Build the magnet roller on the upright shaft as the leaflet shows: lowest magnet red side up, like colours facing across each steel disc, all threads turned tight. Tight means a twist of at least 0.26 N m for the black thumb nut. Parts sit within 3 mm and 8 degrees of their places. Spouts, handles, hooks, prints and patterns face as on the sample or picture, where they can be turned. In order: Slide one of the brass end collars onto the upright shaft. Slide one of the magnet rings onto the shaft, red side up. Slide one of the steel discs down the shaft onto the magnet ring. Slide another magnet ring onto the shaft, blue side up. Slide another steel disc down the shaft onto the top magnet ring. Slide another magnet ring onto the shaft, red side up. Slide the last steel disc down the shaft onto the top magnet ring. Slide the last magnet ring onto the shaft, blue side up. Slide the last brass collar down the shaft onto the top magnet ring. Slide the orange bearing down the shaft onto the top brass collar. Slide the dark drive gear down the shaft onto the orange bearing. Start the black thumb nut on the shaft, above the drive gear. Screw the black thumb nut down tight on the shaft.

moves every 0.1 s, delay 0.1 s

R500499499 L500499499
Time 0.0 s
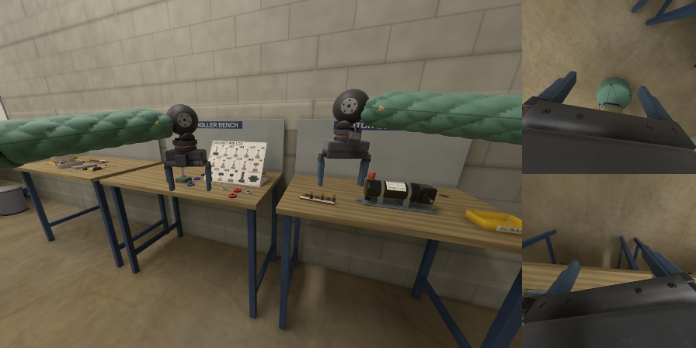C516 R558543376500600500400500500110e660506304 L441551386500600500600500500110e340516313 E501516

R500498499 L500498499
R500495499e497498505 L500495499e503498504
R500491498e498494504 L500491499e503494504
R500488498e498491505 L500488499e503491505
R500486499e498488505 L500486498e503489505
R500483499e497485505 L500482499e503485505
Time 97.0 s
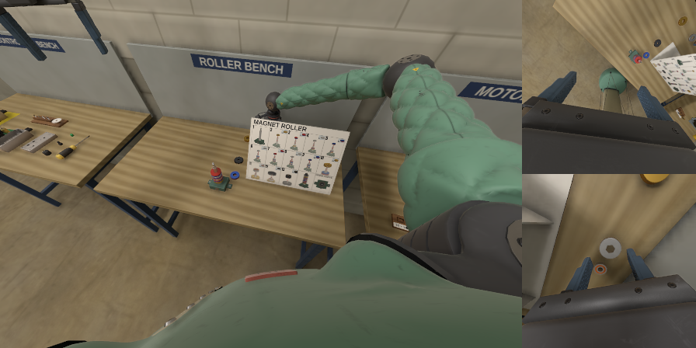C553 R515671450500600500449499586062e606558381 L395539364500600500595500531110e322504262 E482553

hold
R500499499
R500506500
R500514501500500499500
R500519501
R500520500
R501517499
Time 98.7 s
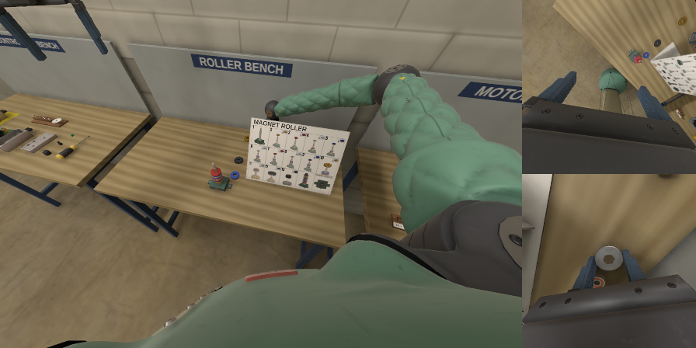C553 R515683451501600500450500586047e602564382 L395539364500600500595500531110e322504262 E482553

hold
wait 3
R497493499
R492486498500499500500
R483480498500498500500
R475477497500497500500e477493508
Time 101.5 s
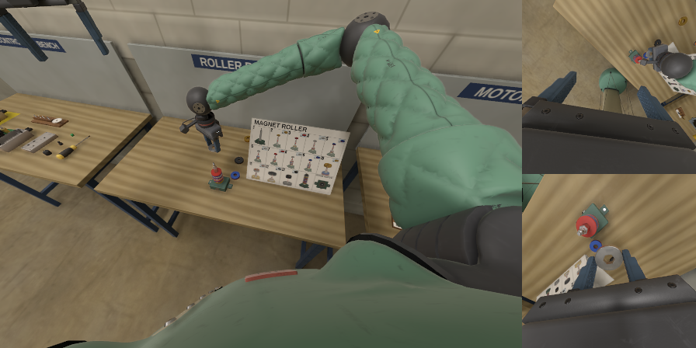C553 R448634385500600500423500564047e567536389 L396539364500600500595500531110e323504262 E482553

R502500469499498500500
R503502474499498500500
R503506483
R503507491500499500500
R502504496
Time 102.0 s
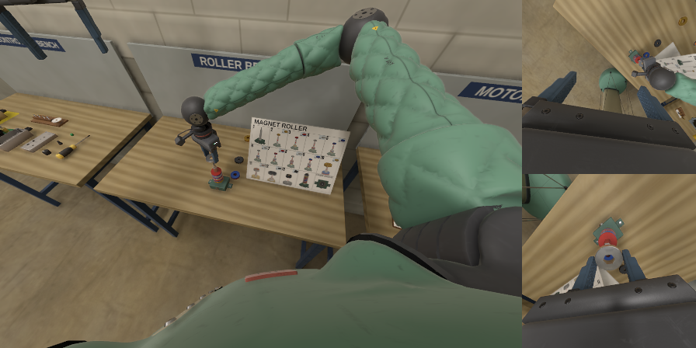C553 R449636374500600500422500562047e566537390 L396538364500600500595500531110e323504262 E482553

hold
hold
hold
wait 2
R503499500
hold
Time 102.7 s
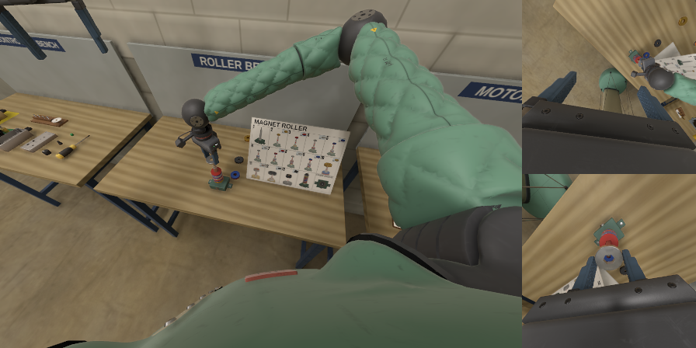C553 R449637374500600500421500562047e566537390 L396538364500600500595500531110e323504262 E482553

hold
hold
R501505499
R501513498501499501500
R501519498
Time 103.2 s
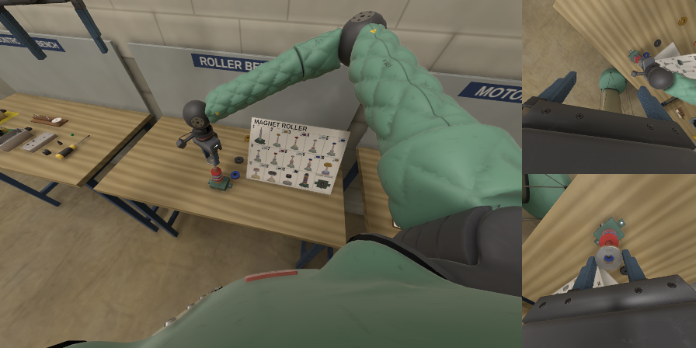C553 R449640374500600500421500561047e566539390 L396538364500600500595500531110e323504262 E482553

R501520499
R501517500e491514501
R502515499e493512501
R502515499e494512501
R501516499e494513501
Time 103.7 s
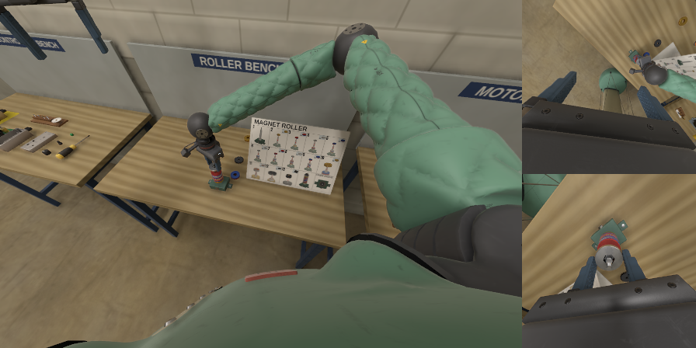C553 R449651373500600500421499561047e564545390 L396539364500600500595500531110e323504262 E482553

R501515499
R501510499
R501504499
hold
hold
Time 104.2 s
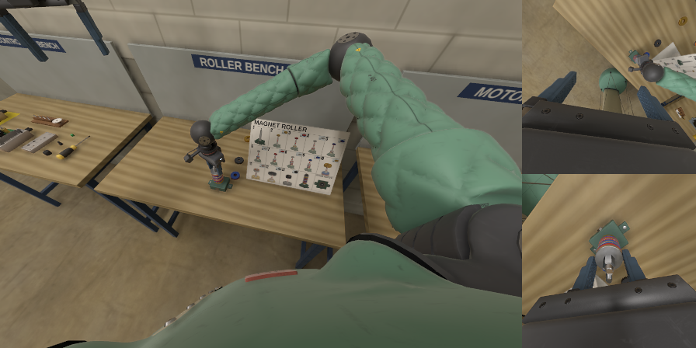C553 R449656373500600500421499561047e563548390 L396539364500600500595500531110e323504262 E482553

R501499499500500500515
hold
hold
hold
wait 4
R504496502500503500500
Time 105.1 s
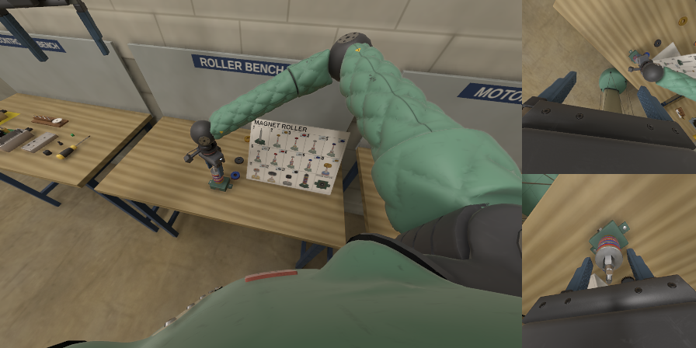C553 R449656373500600500421500561062e563548390 L396539364500600500595500531110e323504262 E482553

R507492506500505500500
R513490511500508500500
R518492515500511500500
R524500518500514500500
R528509520500516500500
